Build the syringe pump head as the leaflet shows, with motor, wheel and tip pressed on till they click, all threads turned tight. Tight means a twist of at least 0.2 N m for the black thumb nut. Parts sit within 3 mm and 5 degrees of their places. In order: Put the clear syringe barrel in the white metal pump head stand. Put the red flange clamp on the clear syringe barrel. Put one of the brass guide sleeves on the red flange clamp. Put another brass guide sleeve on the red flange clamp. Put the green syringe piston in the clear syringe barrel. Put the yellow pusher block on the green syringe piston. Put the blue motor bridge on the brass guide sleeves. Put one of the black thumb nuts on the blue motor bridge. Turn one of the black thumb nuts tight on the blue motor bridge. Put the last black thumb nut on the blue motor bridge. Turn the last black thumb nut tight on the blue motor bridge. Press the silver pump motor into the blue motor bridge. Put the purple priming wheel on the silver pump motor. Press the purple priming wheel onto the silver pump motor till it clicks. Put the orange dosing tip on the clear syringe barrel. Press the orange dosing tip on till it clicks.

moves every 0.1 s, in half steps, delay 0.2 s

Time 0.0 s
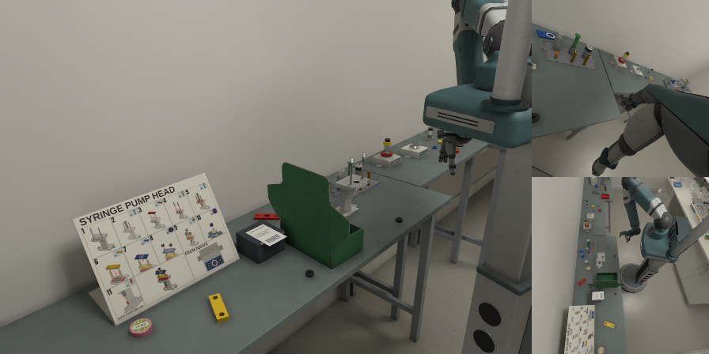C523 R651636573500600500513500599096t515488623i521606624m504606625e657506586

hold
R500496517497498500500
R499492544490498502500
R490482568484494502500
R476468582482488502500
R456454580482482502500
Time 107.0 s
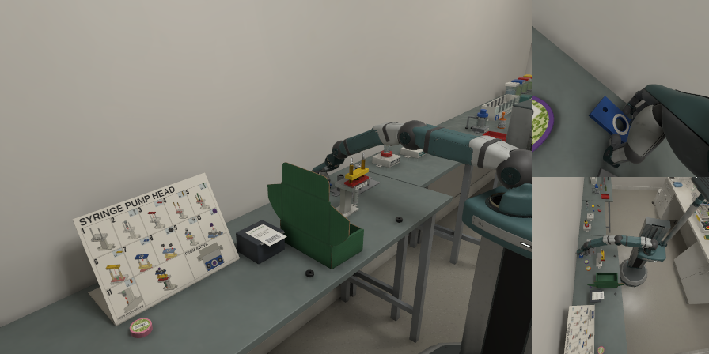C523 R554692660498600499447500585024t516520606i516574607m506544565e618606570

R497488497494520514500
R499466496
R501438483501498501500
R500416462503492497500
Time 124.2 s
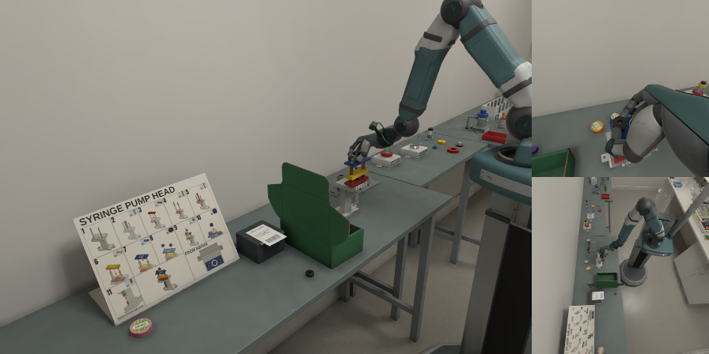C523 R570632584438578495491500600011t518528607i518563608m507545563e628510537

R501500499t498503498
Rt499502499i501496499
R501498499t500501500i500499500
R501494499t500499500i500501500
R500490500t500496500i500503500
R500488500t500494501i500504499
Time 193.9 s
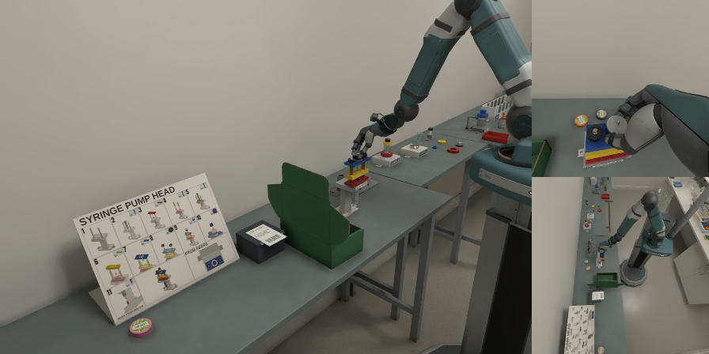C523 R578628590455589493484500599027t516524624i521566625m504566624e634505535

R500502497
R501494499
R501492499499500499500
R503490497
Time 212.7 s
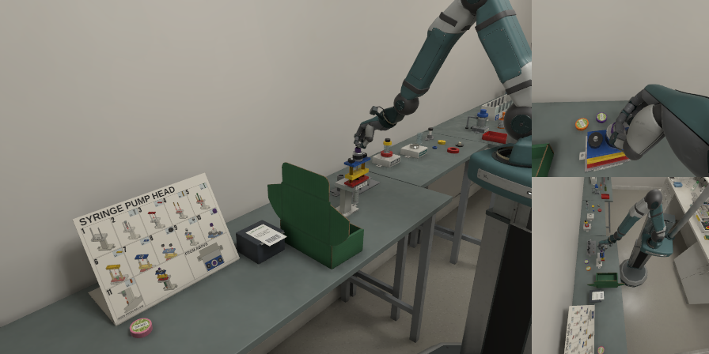C523 R577622590454589493485500599000t518539607i519552609m506543574e637502531

R497514500t500503499m500500497
R497518500t500504498i501496498
R497522497m500500497
R496526499m500500497
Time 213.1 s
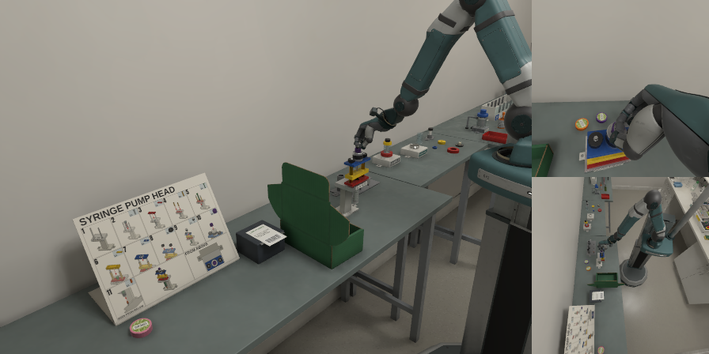C523 R577623590454589494485499599000t518540606i519551607m506543572e637503532

R496526499t499504499m500500497
R494528497m500500497
Rm500500497
R496528499m500500497
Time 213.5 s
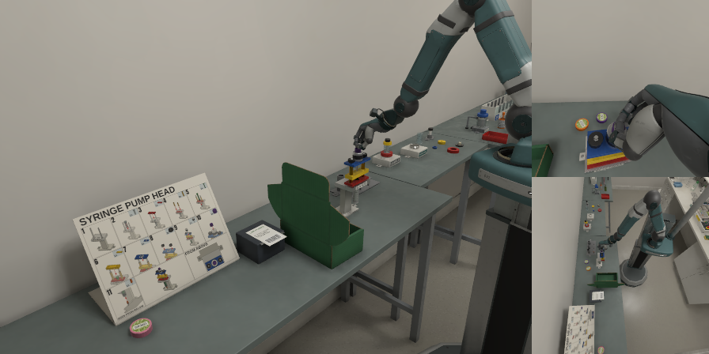C523 R577624590454588494485499599000t519539604i520551606m506544568e636503532

R496524499m500500497
R499516499
R500506500m500501498
R501496499
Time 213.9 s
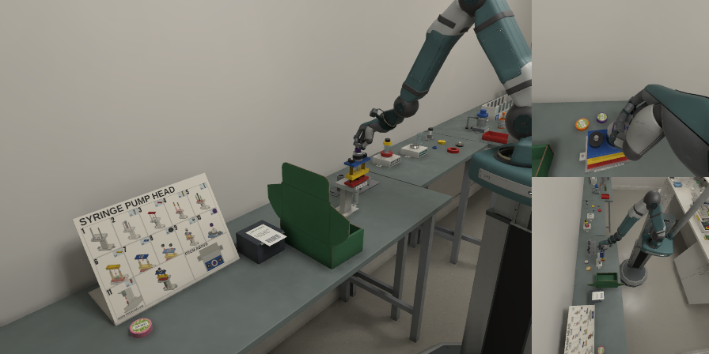C523 R577624590454588493485499599000t519540604i520551605m506544565e636503532

R506482500m500501499
R513466501500502500500
R517460503i500496498
R513468501500502500500
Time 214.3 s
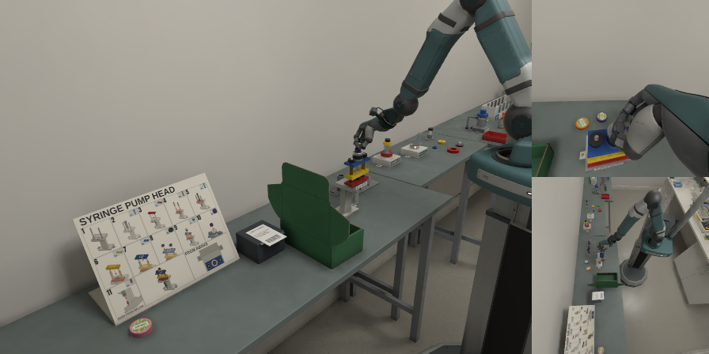C523 R577621590455589493485500599000t518540606i520551607m506545563e639501529

hold
hold
R503494500
R507486501500502500500t500502499i500498499m500500501
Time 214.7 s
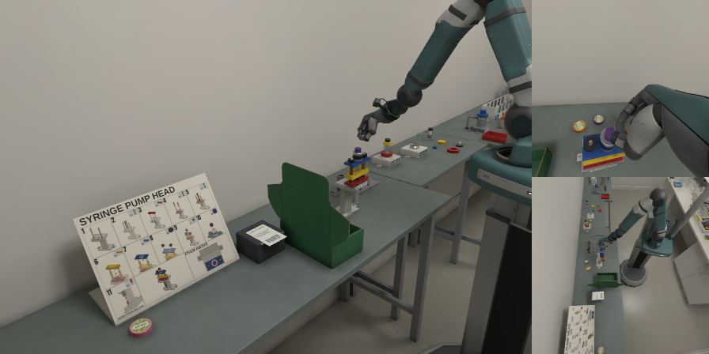C523 R579616590455589494486500599000t518540606i519550607m506545563e642499526

Rm500500503
Rt500501499i500499499m500499503
Rm500499503
Rm500500502
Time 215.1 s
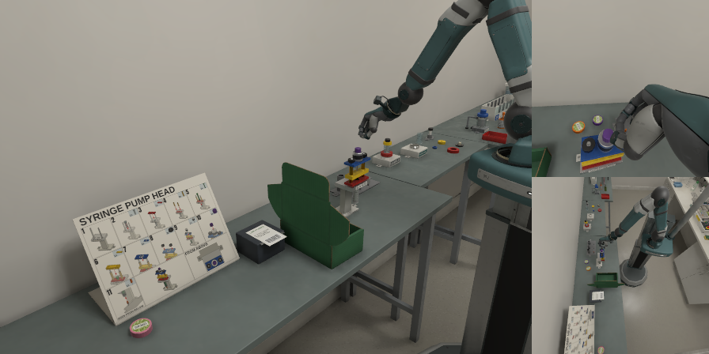C523 R580614590454589494487500599000t518540606i519551607m506545565e643498525

R501500501501500501500m500500502
R511508511506506508500t500498500i500502500m500500502
R524518524509514514500t500493502i499510501m500500502
R536528538514520520500t500490502i498514501m500500502
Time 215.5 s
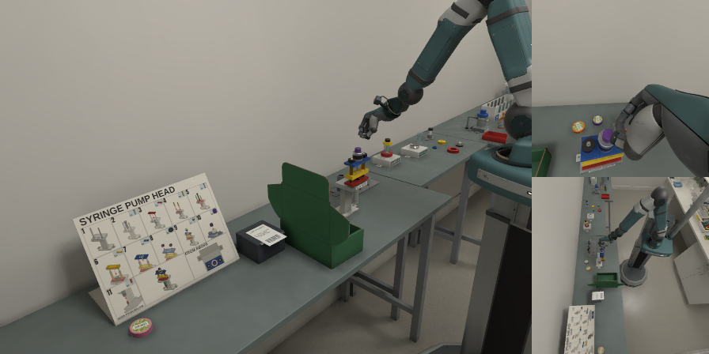C523 R580614591454588495488499599000t517539606i519551607m506544567e643498526

R543534545519522524500t500491502m500500502
R546540548519524527500t500495500i499506500m500500502
R546546548519524527500t500498499m500500505
R543554550519522527500
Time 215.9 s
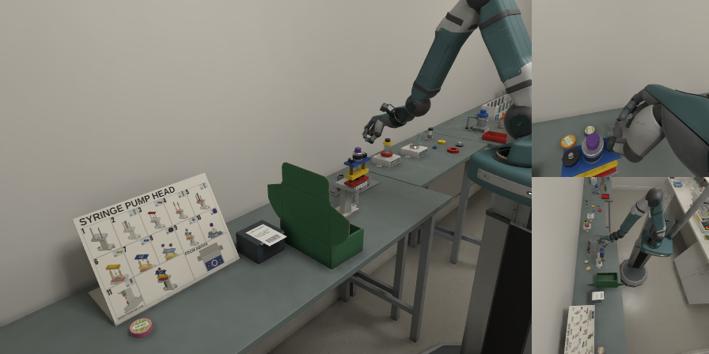C523 R587620599441580511502488599010t517529608i517565608m506544570e639504537

R539562552520520528500i500499500
R533576552519520530500
R527590552517518531500
R519602549513516530500
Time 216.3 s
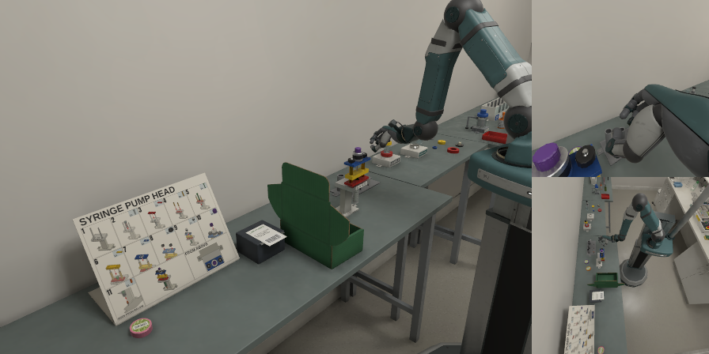C523 R594631610430564530521478595011t517529606i517565608m506544574e634522558

R510608547507512527500
R503610545502510524500
R498608542497508523500
R491608541492506520500
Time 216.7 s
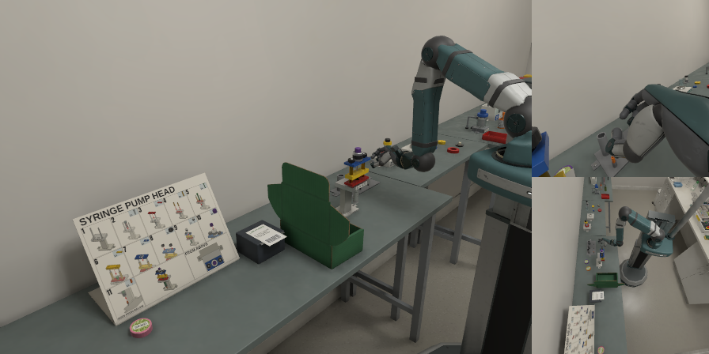C523 R597652621422546541535477591011t517529606i517565608m506544574e630552573

R482606541487504519500
R472600540485504519500
R466586537482502516500
R461560532486500511500
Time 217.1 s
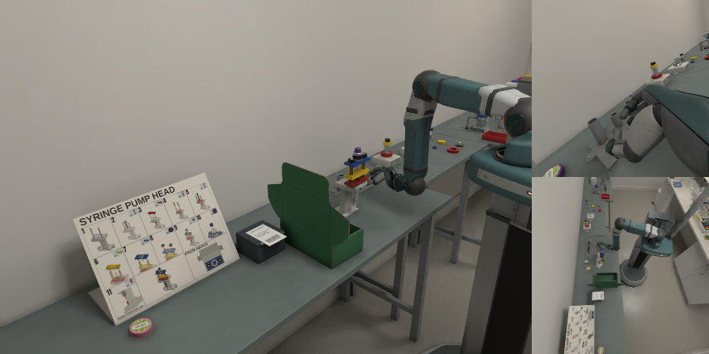C523 R593674629417537542541489590011t517529606i517565608m506544574e628575576

R459534527492498506500
R463518520496496501500
R475510514
R487504507
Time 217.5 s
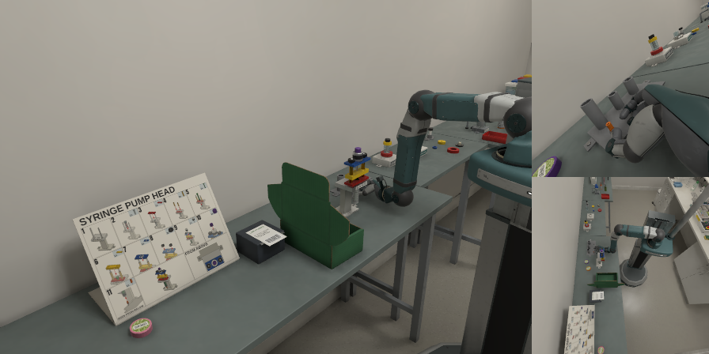C523 R585686635414534539541500591011t517529606i517565608m506544574e625584575

hold
hold
hold
R500500500500500500500t500505500i501495500
